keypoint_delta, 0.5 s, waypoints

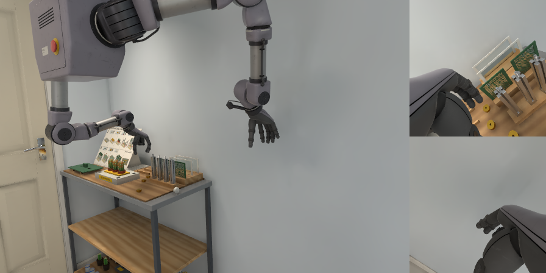R 203 173 995, 0 100 0, 65 0 76, 96, tips 15 -12 123, 26 105 124, 5 106 125, -16 106 122, -40 102 103. L -353 269 1395, -1 100 1, -71 0 -70, 57, tips 15 -6 125, 23 -78 126, 5 -79 126, -11 -40 66, -27 -38 60. Base. Camera 453, -1 14 99, 100 4 0

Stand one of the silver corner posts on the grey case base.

R500500500500500500500500500 L552485485516500506485501486t500489500i499510499m500510499r500500500l500500499
